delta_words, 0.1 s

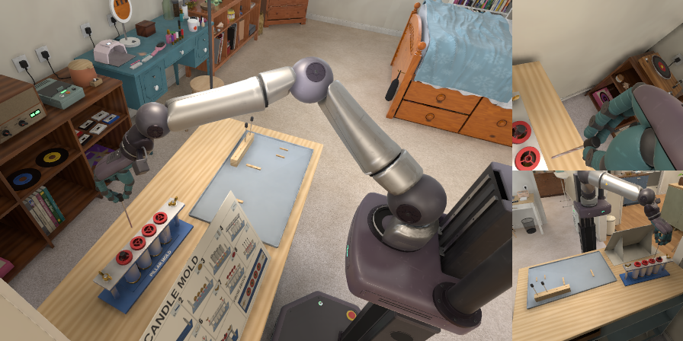R -294 591 492, 0 100 0, -98 0 -20, 8, tips 15 35 124, 23 57 126, 6 59 125, -10 41 63, -21 39 57. Base. Camera 891, 5 70 72, 100 -8 0

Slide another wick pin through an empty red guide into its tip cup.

R right 13 down 18 near 21 tipaway 0 close 2t500502500i500499500m500499499r500500500l500500500 B500500500
